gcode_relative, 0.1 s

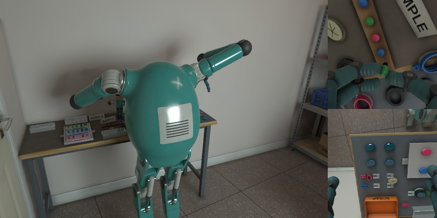R 251 -422 221, 0 -1 -100, 0 100 -1, 126, tips 0 -75 146, 12 74 147, -12 74 147. L 386 132 46, 1 0 -100, 93 -37 1, 5, tips 0 13 129, 12 -10 130, -12 -9 130. Base. Camera -1089 453 722, 85 -37 -38, -40 -92 1

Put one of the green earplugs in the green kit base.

T2 G91 G1 X3.3 Y17.9 Z4.8 A0.0 B-0.1 C-1.8 S3.6
